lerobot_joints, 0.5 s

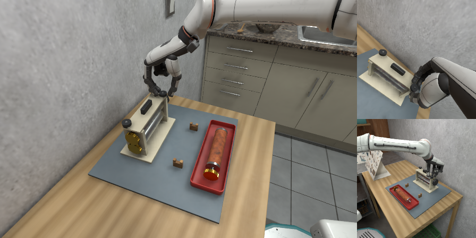R joints 42 31 68 8 59 -58, 662 -426 164, 0 0 -100, 98 -18 0, 31, tips 21 40 176, 33 92 178, 9 92 178, -14 58 94, -31 55 84. Torso joints 436. Base. Camera 551 127 532, 7 -74 -67, -99 -10 0
{"j1.pos": 42.1, "j2.pos": 31.5, "j3.pos": 68.4, "j4.pos": 8.4, "j5.pos": 58.8, "j6.pos": -58.3, "grip.pos": 23, "thumb_x.pos": 21.1, "thumb_y.pos": 40.1, "thumb_z.pos": 176.4, "index_x.pos": 33.3, "index_y.pos": 91.8, "index_z.pos": 178.3, "middle_x.pos": 8.6, "middle_y.pos": 92.4, "middle_z.pos": 178.1, "ring_x.pos": -13.8, "ring_y.pos": 57.5, "ring_z.pos": 93.7, "little_x.pos": -30.5, "little_y.pos": 55.4, "little_z.pos": 84.4, "t1.pos": 436.3, "forward.pos": 0.0, "left.pos": 0.0, "turn_left.pos": 0.0}

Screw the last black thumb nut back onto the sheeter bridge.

{"j1.pos": 42.5, "j2.pos": 32.2, "j3.pos": 67.4, "j4.pos": 9.2, "j5.pos": 60.4, "j6.pos": -61.4, "grip.pos": 14, "thumb_x.pos": 21.3, "thumb_y.pos": 47.8, "thumb_z.pos": 176.4, "index_x.pos": 33.6, "index_y.pos": 88.2, "index_z.pos": 177.7, "middle_x.pos": 8.6, "middle_y.pos": 87.0, "middle_z.pos": 177.3, "ring_x.pos": -13.8, "ring_y.pos": 57.6, "ring_z.pos": 93.4, "little_x.pos": -29.9, "little_y.pos": 55.5, "little_z.pos": 84.0, "t1.pos": 436.3, "forward.pos": 0.2, "left.pos": -0.1, "turn_left.pos": 0.0}
